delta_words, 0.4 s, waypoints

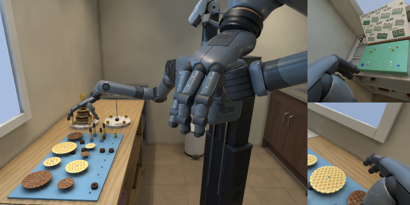R -400 454 1109, 2 93 -37, -97 -7 -23, 96, tips 18 -29 114, 32 130 107, 6 132 118, -21 131 104. L 83 120 325, 0 100 0, 73 0 69, 96, tips 17 13 122, 29 -106 123, 6 -107 125, -18 -107 121. Base. Camera 596, 0 30 95, 100 -1 0

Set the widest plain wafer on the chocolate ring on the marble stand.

R left 43 down 17 near 87 tipnear 1 ccw 1 tipleft 2t500499499i500499499m500500500r500500500 L right 0 B500500500
